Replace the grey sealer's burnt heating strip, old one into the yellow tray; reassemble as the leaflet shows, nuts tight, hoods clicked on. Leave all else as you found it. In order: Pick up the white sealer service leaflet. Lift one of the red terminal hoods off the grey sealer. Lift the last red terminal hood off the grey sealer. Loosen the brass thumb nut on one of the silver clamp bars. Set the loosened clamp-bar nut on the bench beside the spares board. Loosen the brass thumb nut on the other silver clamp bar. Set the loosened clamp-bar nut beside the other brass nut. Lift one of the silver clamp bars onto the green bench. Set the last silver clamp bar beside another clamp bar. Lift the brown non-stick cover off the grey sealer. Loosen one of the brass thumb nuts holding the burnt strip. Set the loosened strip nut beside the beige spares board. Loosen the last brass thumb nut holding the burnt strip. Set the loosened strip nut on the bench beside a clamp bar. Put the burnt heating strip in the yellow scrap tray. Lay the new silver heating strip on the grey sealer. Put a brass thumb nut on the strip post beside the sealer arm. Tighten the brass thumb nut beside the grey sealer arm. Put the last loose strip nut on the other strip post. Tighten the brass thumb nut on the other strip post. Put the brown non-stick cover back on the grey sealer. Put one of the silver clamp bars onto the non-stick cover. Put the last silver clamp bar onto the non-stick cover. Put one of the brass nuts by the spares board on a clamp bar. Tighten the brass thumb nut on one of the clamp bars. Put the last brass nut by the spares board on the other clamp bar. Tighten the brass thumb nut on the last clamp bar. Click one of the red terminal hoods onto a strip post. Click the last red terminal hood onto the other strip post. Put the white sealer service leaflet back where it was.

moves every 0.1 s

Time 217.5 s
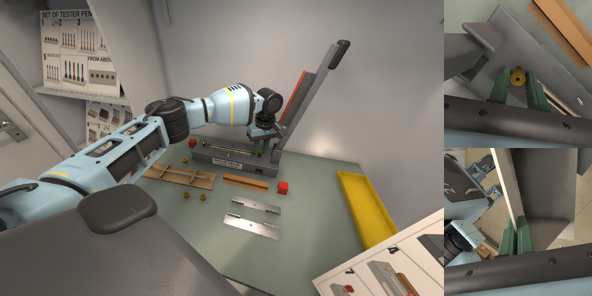C539 R599551233453587484582550528003e622520167 L538600367503600499402502480030e465546339 E537539

hold
hold
L501500499500502499500
L500500499500514499500
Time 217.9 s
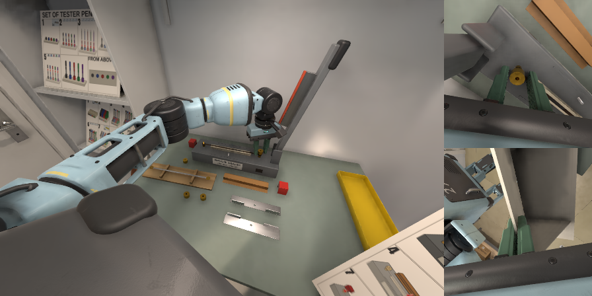C539 R599551233453587484582550528003e622520167 L538600367504600499401504484029e464546339 E537539

L500500500501528500500e499497499
L500500500502540500500
L501500500503550499500
L500501500503554499500
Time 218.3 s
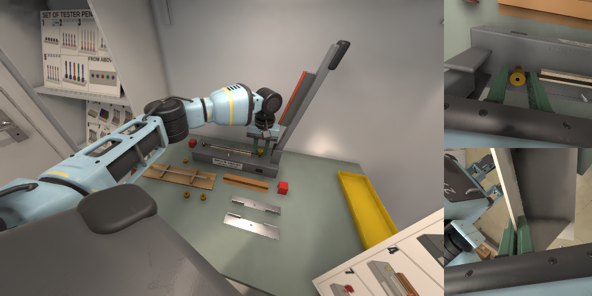C539 R599551233453587484582550528003e623520167 L538600367504600499411504546029e465546339 E537539

L499500500503554499500e500498501
L499500500503554500500
L500500500503554500500
L501501500503555499500
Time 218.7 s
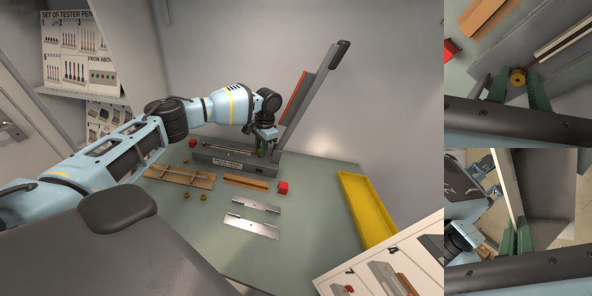C539 R599551233453587484582550528003e623520167 L538600367504600499473502596029e465546339 E537539

L500500500503555499500e498498500
L499500500503555499500
L500499500503555499500
L500501500503555500500
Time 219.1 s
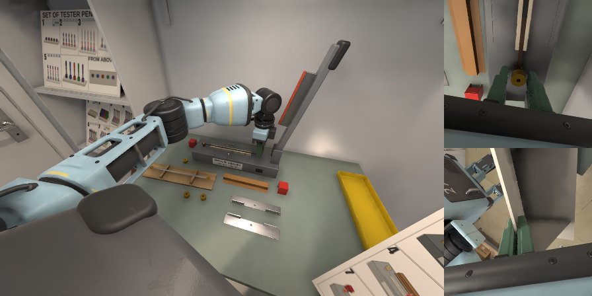C539 R599551233453587484582550528003e623520167 L538600367504600499552499585029e464546339 E537539

L501500500503555499500e501498500
L500501500503554499500
L500500501503554499500
L500500500503555499500
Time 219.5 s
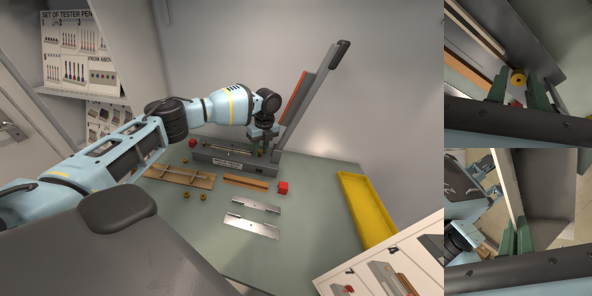C539 R599551233453587484582550528003e623520167 L538601367504600498598496520029e465546339 E537539

L500500500503554499500e499498500
L499501500504554499500
L500500500503553499500
L500500500502546500500
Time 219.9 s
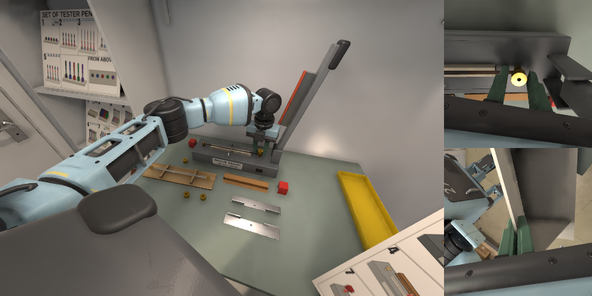C539 R599551233453587484582550528003e623520167 L538601367504600498583496444029e464546339 E537539

L500500500502536500500e501498500
L500500500501520500500
L500500500
hold
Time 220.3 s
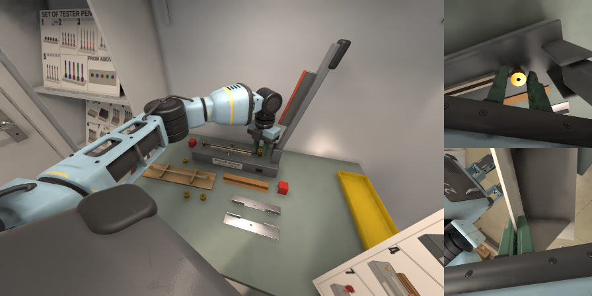C539 R599551233453587484582550528003e622520167 L538600367503600498566496425029e465546339 E537539

hold
L500500500500500499471
hold
hold
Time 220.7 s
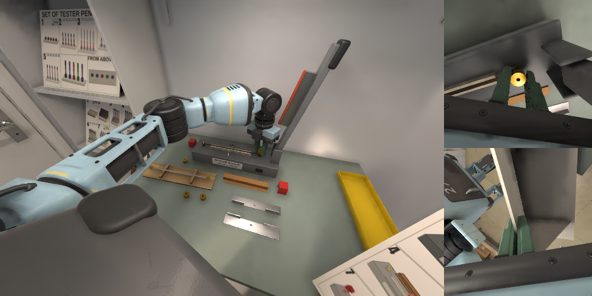C539 R599551233453587484582550528003e622520167 L538600367504600499566496425021e464546339 E537539

hold
L499500500500492500500
L499500500499477500500
L499500500497463500500
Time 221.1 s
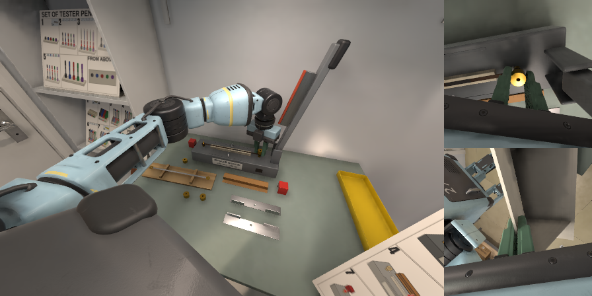C539 R599551233453587484582550528003e622520167 L538600367504600500581497442020e464546339 E537539

L499500500496452500500e500499500
L499500500497446500500
L499500500497445500500
L499499500497444500500
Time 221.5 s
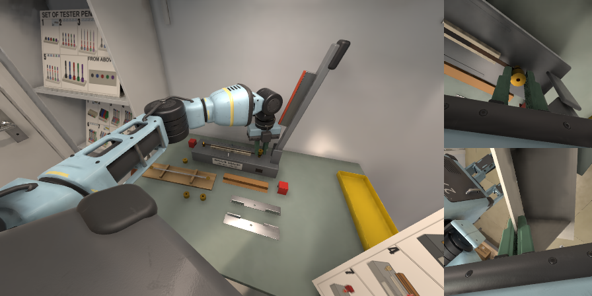C539 R599551233453587484582550528003e622520167 L538601367503600499599497517020e465546339 E537539

L499499500497445500500e497498500
L499499500497445500500
L499499500497444500500
L499499500498445500500
